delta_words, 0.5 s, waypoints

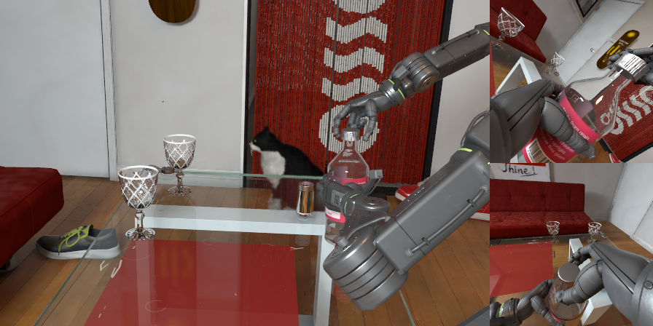R 245 312 1209, -33 80 -51, -83 1 55, 53, tips 12 6 104, 20 72 105, 5 72 105, -9 34 56, -18 32 50. L 239 425 1208, 41 6 91, 91 0 -41, 81, tips 13 16 101, 18 -86 105, 3 -83 106, -10 -82 103, -23 -81 89. Camera 933, 1 30 95, 100 -3 0

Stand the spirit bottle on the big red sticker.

R left 1 down 4 near 4 tipnear 22 ccw 29 tipleft 8 close 1i500500500m500500500r500500500l500500499 L right 0 tipaway 0 close 8t498480504i499521503m500515499r501508501l500502501
